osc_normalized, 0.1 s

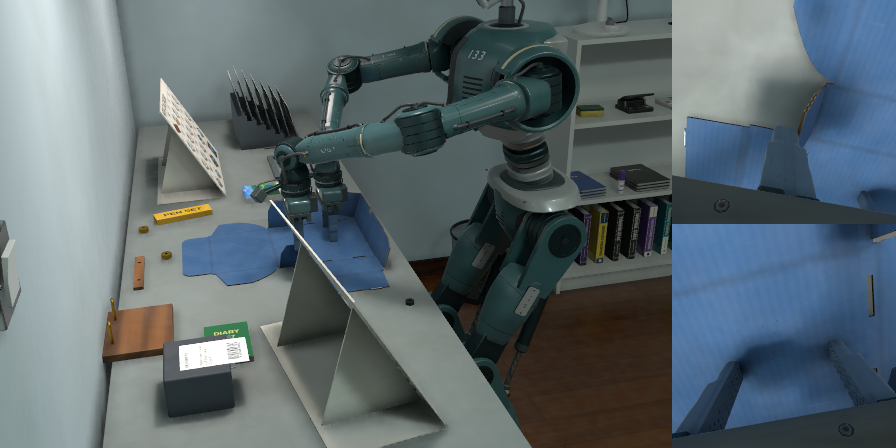R 452 -34 15, 0 0 -100, 0 -100 0, 80. L 555 154 74, 0 0 -100, 0 -100 0, 0. Base. Camera 750 1673 786, -17 -90 -40, -98 20 -4

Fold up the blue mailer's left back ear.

[0.000, 0.000, 0.000, 0.000, 0.000, 0.000, -0.45, -0.002, -0.073, -0.006, 0.000, 0.000, 0.000, 1.00, 0.000, 0.000, 0.000]
